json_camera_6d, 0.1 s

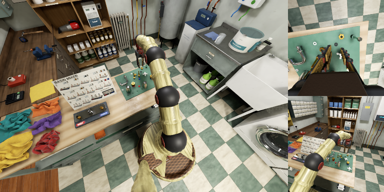R -37 -341 1058, 0 50 86, 93 -32 19, 34. Base. Camera 860, 0 -50 -87
{"arm": {"position": [-0.037, -0.341, 1.058], "rotation": [-0.375, -0.802, 0.465, 0.927, -0.323, 0.190], "gripper": 0.034}, "base": [0.000, 0.000, 0.000]}

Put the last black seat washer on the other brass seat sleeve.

{"arm": {"position": [-0.037, -0.339, 1.062], "rotation": [-0.375, -0.802, 0.465, 0.927, -0.324, 0.190], "gripper": 0.034}, "base": [0.000, 0.000, 0.000]}
